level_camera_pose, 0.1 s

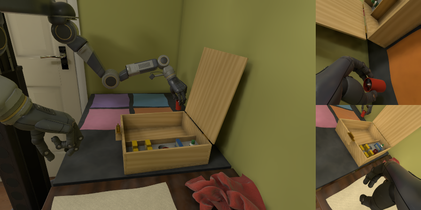R -218 286 345, 0 100 0, 76 0 65, 23, tips 16 28 125, 24 66 125, 7 66 125, -10 41 66, -21 39 59. L 138 386 938, 25 96 15, -52 0 85, 26, tips 15 -26 124, 23 -67 125, 6 -66 125, -10 -41 58, -21 -41 52. Base. Camera 469, 2 40 92, 100 -5 0
R446571336500600500576500565023t500500500i500500500m500500500r500500500l500500500 L535596484525596515448500585026t500500500i500500500m500500500r500500500l500500500 B500500500

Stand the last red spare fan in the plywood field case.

L529589479524596517442500581011t500489497i499505498m500505498r500499498l500500499
